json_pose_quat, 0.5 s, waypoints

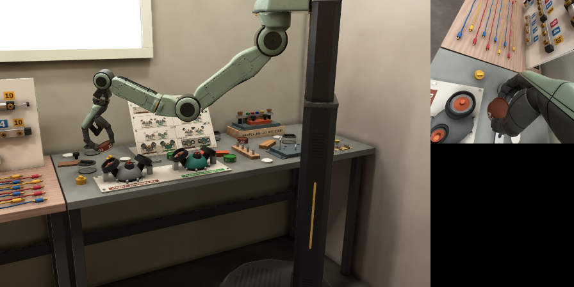R 729 150 131, -35 -20 -92, 91 17 -38, 50, tips 20 21 148, 31 90 150, 8 91 149, -13 52 67. Base. Camera -72 1547 568, 22 -94 -27, -97 -23 0
{"arm": {"position": [0.729, 0.150, 0.131], "rotation": [0.075, -0.614, -0.762, 0.191], "gripper": 0.050, "thumb": [0.020, 0.021, 0.148], "index": [0.031, 0.090, 0.150], "middle": [0.008, 0.091, 0.149], "ring": [-0.013, 0.052, 0.067]}, "base": [0.000, 0.000, 0.000]}

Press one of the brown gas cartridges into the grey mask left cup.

{"arm": {"position": [0.697, 0.234, 0.123], "rotation": [0.110, -0.549, -0.799, 0.221], "gripper": 0.036, "thumb": [0.021, 0.037, 0.146], "index": [0.030, 0.083, 0.149], "middle": [0.008, 0.082, 0.147]}}
